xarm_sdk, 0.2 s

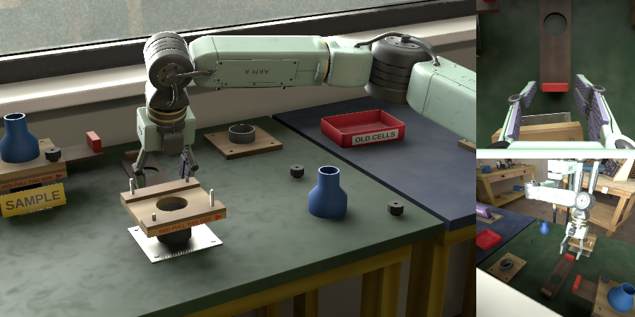R 615 529 48, 33 9 -94, 28 -96 1, 68. Camera -446 494 542, 91 -8 -40, -10 -100 -2
arm.set_servo_cartesian([614.9, 529.4, 47.6, 179.6, -20.0, 16.3])
arm.set_gripper_position(480)

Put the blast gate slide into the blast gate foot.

arm.set_servo_cartesian([616.7, 529.6, 35.5, 179.6, -20.1, 16.5])
